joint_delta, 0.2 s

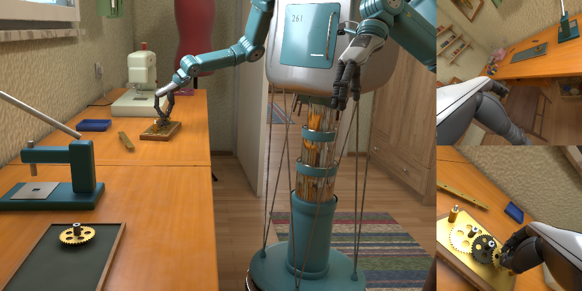R joints -27 32 21 100 11 -53 48, 278 -555 67, 0 0 -100, 66 -76 0, 5, tips 15 36 124, 24 57 125, 6 54 124. L joints 7 39 -4 132 24 -94 36, 406 319 269, 0 0 -100, -98 -19 0, 96, tips 15 12 123, 21 -106 124, 4 -106 125. Torso joints 421. Base. Camera 1175 748 413, -65 -70 -29, -74 67 2

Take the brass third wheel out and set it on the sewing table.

R488509515532514474499495t501512496i499495498m500496498 L500500500500500500500500
